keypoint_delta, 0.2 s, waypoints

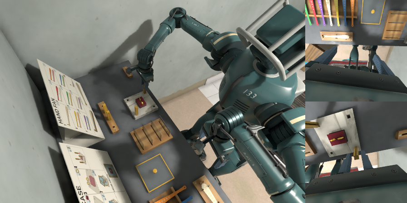R -11 893 767, 0 100 0, -50 0 87, 30. L 230 698 302, 0 100 0, -32 0 95, 110. Base. Camera 1768, 3 81 59, 100 -4 0

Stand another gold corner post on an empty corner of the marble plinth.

R490472489501500496497500504 L500500500
